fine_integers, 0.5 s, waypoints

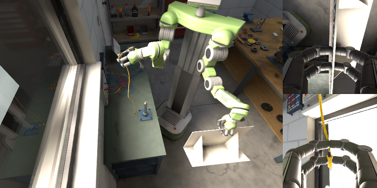R 581 -207 654, 27 -82 -50, 95 31 0, 0, tips 18 -6 129, 18 5 130, -18 10 129, -18 -10 129. L 365 493 280, 0 1 -100, 70 72 1, 0, tips 18 13 129, 18 -2 128, -18 -2 129, -18 13 129. Base. Camera 1071 376 1250, -48 -41 -78, -64 77 -1
58108,-20717,65354,12883,17699,-7366,0,1824,-575,12947,1842,452,12954,-1842,1028,12855,-1842,-1046,12858,36546,49297,27952,11841,29085,101,0,1842,1258,12908,1842,-169,12843,-1842,-179,12857,-1842,1284,12939,0,0,0

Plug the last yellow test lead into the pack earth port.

57207,-22056,59528,12590,18657,-6666,5,1839,1397,11295,1842,-2461,10300,-1842,-1963,10510,-1842,1954,10512,36560,49289,28065,11836,29065,167,0,1842,161,12121,1842,1438,11456,-1842,1424,11553,-1842,-514,11646,2,1,1
